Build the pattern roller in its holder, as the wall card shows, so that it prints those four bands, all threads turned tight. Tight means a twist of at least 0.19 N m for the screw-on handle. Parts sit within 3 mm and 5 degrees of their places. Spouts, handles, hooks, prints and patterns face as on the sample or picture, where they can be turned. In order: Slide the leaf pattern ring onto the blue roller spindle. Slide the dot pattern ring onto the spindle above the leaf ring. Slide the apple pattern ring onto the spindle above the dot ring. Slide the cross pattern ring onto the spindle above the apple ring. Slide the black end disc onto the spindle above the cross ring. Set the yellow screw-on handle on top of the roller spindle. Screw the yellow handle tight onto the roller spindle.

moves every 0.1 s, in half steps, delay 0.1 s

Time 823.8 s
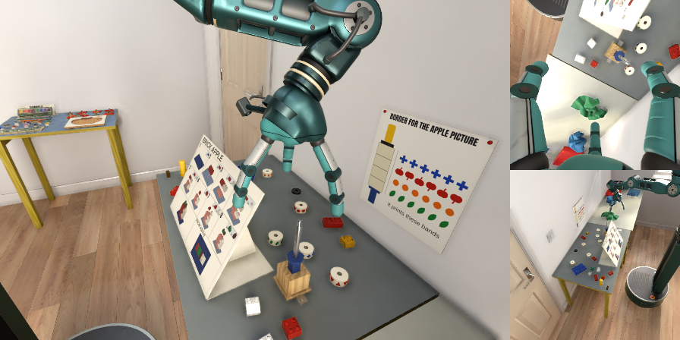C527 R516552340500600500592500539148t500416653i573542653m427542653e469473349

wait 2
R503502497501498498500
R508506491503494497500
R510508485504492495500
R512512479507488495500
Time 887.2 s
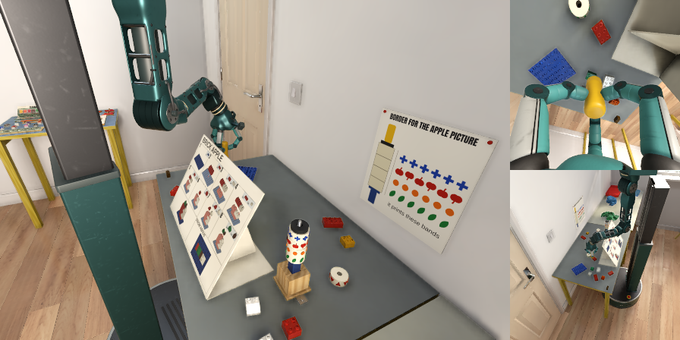C527 R479594475499600500404499472020t500481635i516509636m485509636e440539408

R585476435500516497500
R585476435498518499500
R585476435498518499500
R583476434500516497500
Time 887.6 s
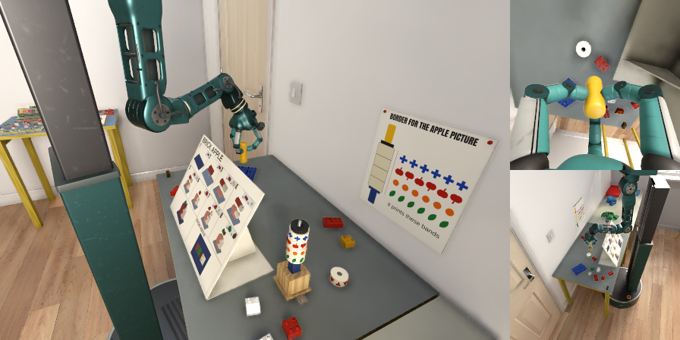C527 R498588460499600500401499485020t500481635i516509636m485509636e438539409

R583476434500516497500
R583476434498518499500
R583476434498518499500
R583476434498516499500
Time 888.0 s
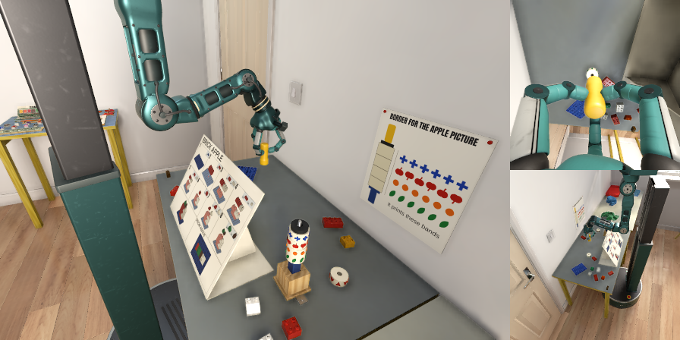C527 R516583445499600500400499498020t500481635i516509636m485509636e442540414

R583476434498516499500
R583474434498518499500
R582474432498518499500
R582476432498516499500
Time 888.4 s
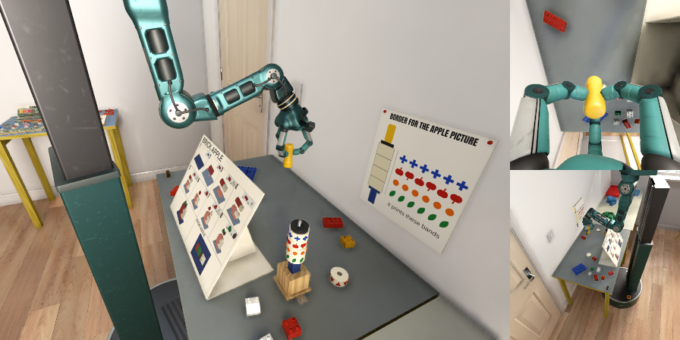C527 R535578431499600500401499511020t500481635i516509636m485509636e456538418

R583476434500516500500t500509495i484492488m516492489
R583474434501518498500i483492488m516492489
R582474432500518497500i483492488m516492489
R580476434498518499500i483492488m516492489
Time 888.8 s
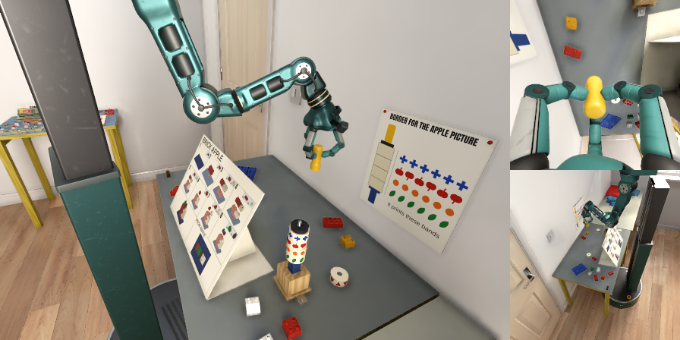C527 R551573418500600501403499523020t500481636i516509636m485509636e469535417

R582476435498516499500i483492488m516492489
R582474435498516499500i483492488m516492489
R571478442498514499500i483492488m516492489
R553482455498512499500i483492488m516492489
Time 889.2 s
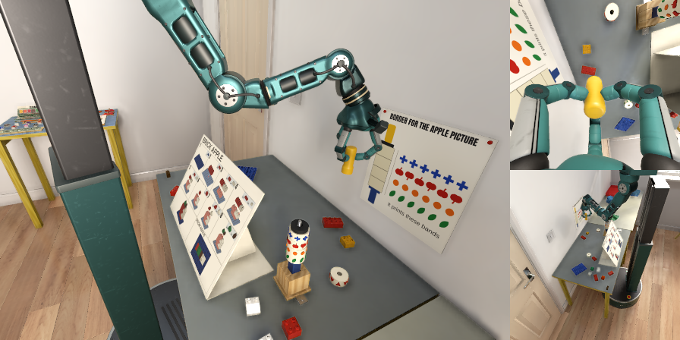C527 R571567402499600500407499536020t500481636i516509636m485509636e490525412

R531488471498508499500i483492488m516492489
Ri483492488m516492489
Ri483492488m516492488
Ri483492488m516492488
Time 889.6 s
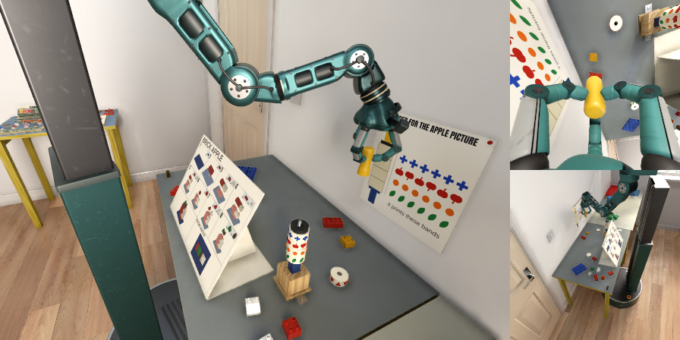C527 R575566398500600500408500539020t500481636i516509636m485509636e494522410

Ri483492488m516492489
Ri483492488m516492489
Ri483492488m516492488
R500500500i483492488m516492488 B493500500
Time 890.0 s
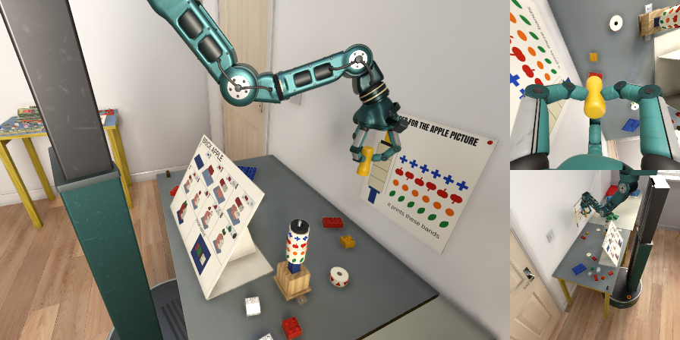C527 R575566398500600500408500539020t500481636i516509636m485509636e494522410

Ri483492488m516492488 B481500500
Ri483492488m516493488 B468500501
Ri483492488m517493488 B456500501
R491494492i483492488m517493488 B447500501
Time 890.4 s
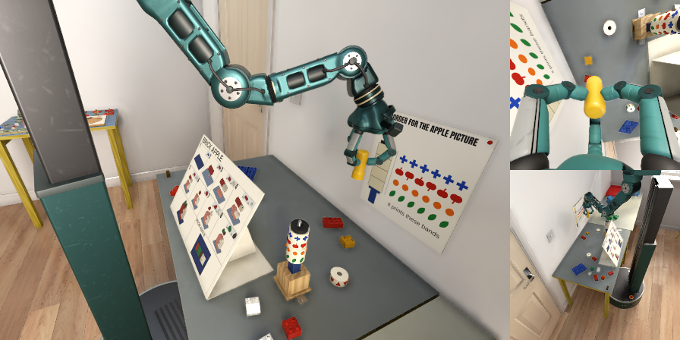C527 R568567393499600499408500539020t500481636i516509636m485509636e488522406

Ri483492488m517493488 B441500501
R498498499501500498500i483492487m517493488 B439500501
Ri483492487m517493488 B440500500
Ri483492487m517493488 B443500500
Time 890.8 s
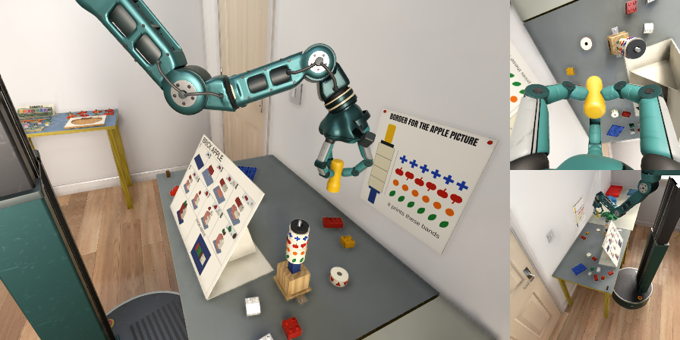C527 R544566374500600500408500539020t500481636i516509636m485509636e463522386

Ri483492487m517493488 B449500500
Ri483492487m517493488 B458500500
Ri483492487m517493488 B470500500
Ri483492487m517493488 B482500500
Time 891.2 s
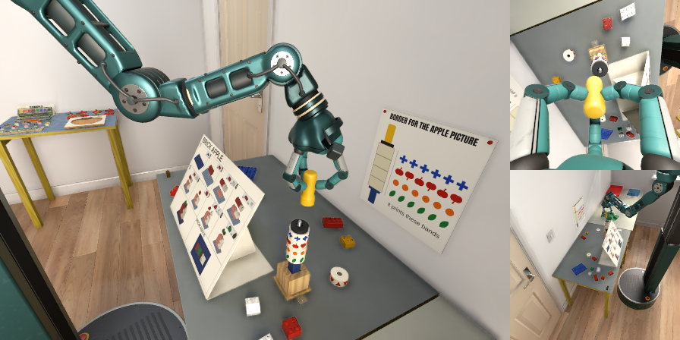C527 R529566363501600500408501539020t500481636i516509636m485509636e450522376

Ri483492487m517493488
Ri483492487m517493488
Ri483492487m517493488
Ri483492487m517493488
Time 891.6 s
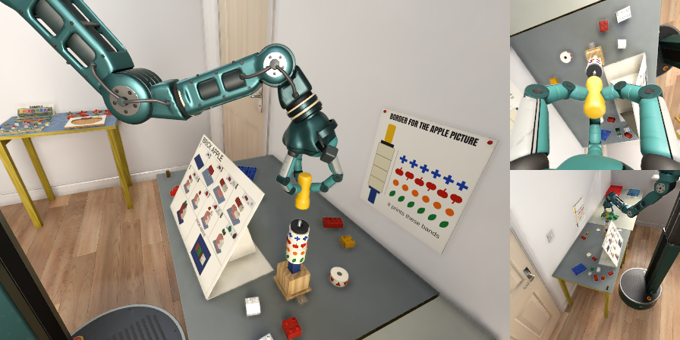C527 R528566362500600500408500539020t500481636i516509636m485509636e447522374

Ri483492487m517493488
Ri483492487m517493488
Ri483493487m517493488
Ri483493487m517493488
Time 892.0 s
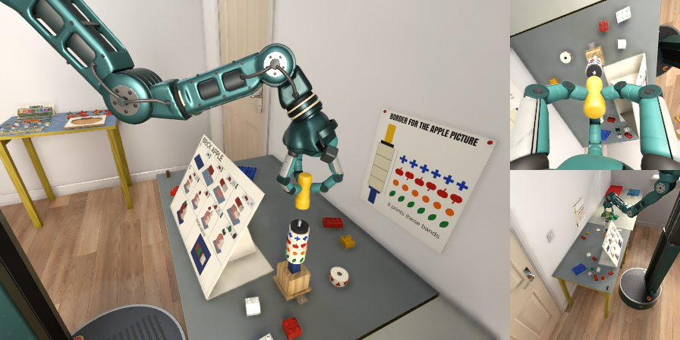C527 R527566361501600500408500539020t500481636i516509636m485509636e447522374

Ri483493487m517493488
Ri483493487m517493488
R498504499i483493487m517493488
R498516499i483493487m517493488
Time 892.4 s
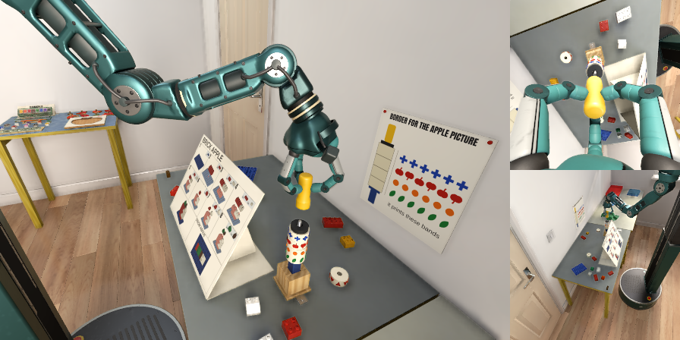C527 R528566362500600500408500539020t500481636i516509636m485509636e447522374

R500526500i483493487m517493488
R503528503i483493487m517493488
R502524504i483493487m517493488
R500512503i483493487m517493488
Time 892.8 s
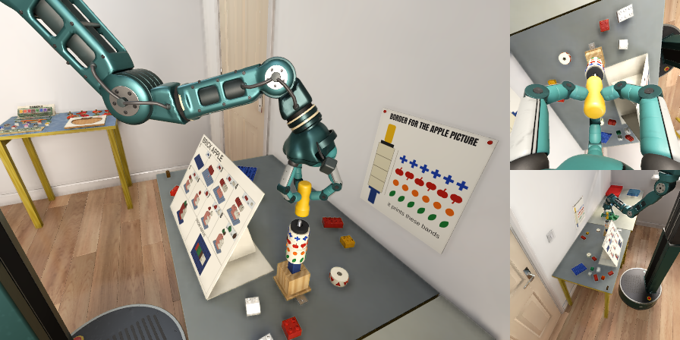C527 R528572362500600500408500539020t500481636i516509636m485509636e446523374

Ri483493487m517493488
Ri483493487m517493488
Ri483493487m517493488
R500504500i483493487m517493488
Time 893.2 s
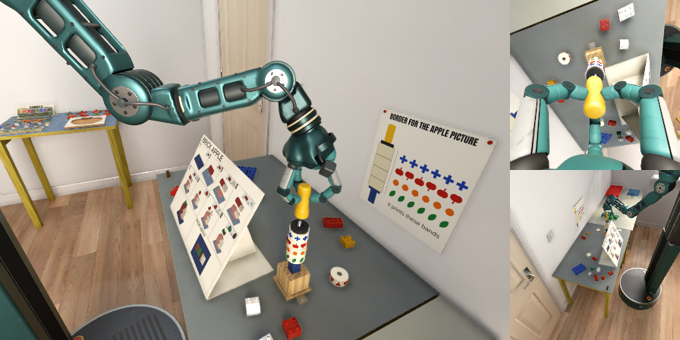C527 R528572362500600500408500539020t500481636i516509636m485509636e446523374

R498514499i483493487m517493488
R497522497i483493487m517493488
R498520499i483493487m517493488
R500516500i483493487m517493488
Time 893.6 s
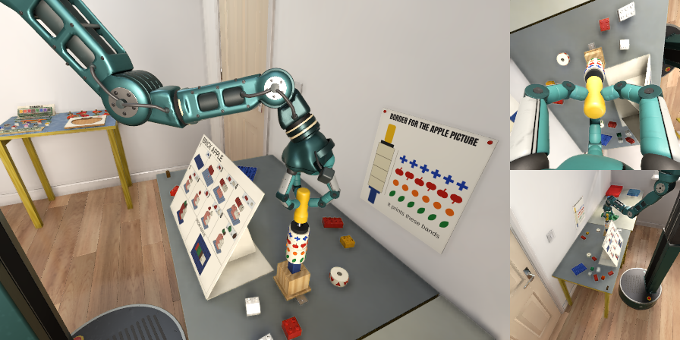C527 R528576362500600500408500539020t500481636i516509636m485509636e446523374

R500514500i482493487m517493488
R500514500500508500500i482493487m517493488
R500508500500528500500i482493487m517493488
R499504502502552501500i483493488m517493488
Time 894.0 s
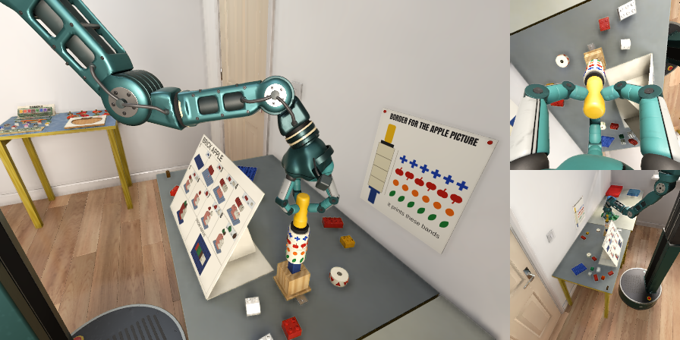C527 R528578362500600500410500544020t500481636i516509636m485509636e446523374

R500504503500576503500i483493488m517493488
R503504503499590502500i483493488m517493488
R503504503500596500500i482493487m517493488
R502504501500590500500i483493488m517493488
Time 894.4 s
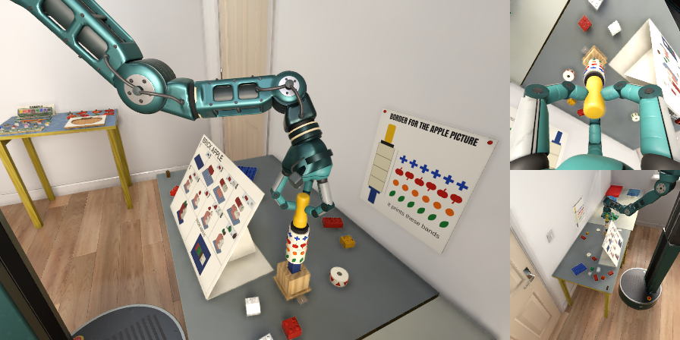C527 R528578362500600501457499590020t500481635i516509636m485509636e455516378

R500504500499572502500t500508496i483493488m517493488
R499502502499550502500i483493488m517493488
R499502502499526502500i483493488m517493488
Ri483493488m517494488
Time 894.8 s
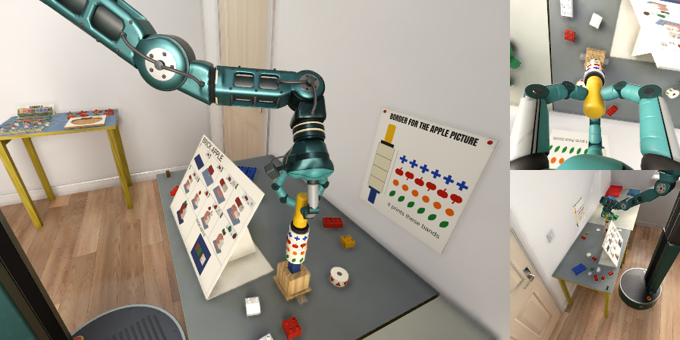C527 R528578362500600500493500600020t500480636i516509636m485509636e462508379

Ri483493488m517494488
Ri483493488m517494488
Rt500505497i489496493m511496493
R500504500500504500500t500501499i498499499m502499499
R502504501500508500500t500499500i501500500m499500500
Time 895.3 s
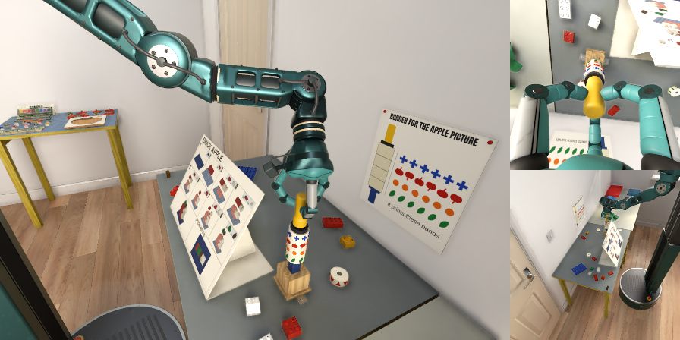C527 R528578362500600500495500600021t500480636i516509636m485509636e463507379

R500502500500508500500t500498500i501501500m499501500
R499502502503500500500t500498500i501501500m498501500
R500502500507480501500t500497500i502501500m498501500
R501498498509458502500t500495500i505503500m494503500
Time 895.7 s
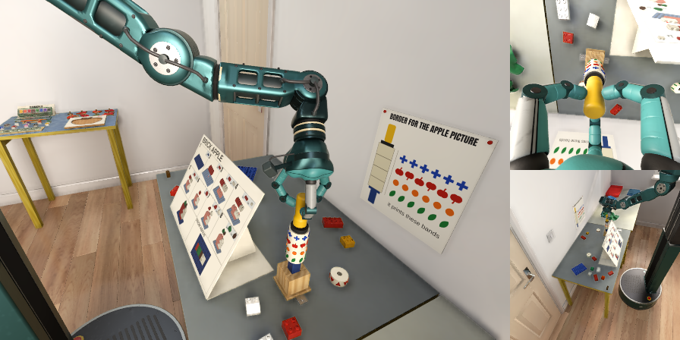C527 R528579362500600501496499600025t500478636i518510636m483510636e462508378

R501494498513440503500
R500492500516428506500t500498500
R500492497516424508500
R501494498515424510500t500501501
